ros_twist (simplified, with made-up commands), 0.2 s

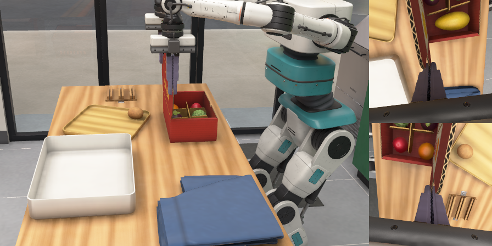R 561 -77 198, -1 -8 -100, 99 -15 0, 2. L 609 241 198, 1 8 -100, -99 15 0, 2. Base. Camera 957 1524 691, -26 -87 -41, -96 28 3

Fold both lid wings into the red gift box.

right_twist: {linear: {x: -0.009, y: 0.002, z: 0.000}, angular: {x: -0.01, y: 0.00, z: -0.22}}
right_gripper: {position: 0.000}
left_twist: {linear: {x: -0.010, y: 0.000, z: -0.001}, angular: {x: 0.00, y: 0.00, z: 0.17}}
left_gripper: {position: 0.000}
cmd_vel: {linear: {x: 0.000, y: 0.000}, angular: {z: 0.00}}
